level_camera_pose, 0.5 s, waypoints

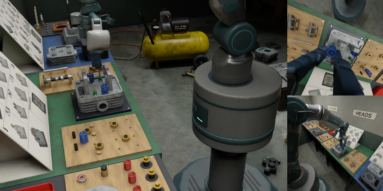R -184 499 1081, 0 100 0, 34 0 -94, 23. Base. Camera 635, -2 51 86, 100 4 0
R454625520500600500534500406023 B500500500

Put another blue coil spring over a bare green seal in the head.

R454630520501600499534499406017
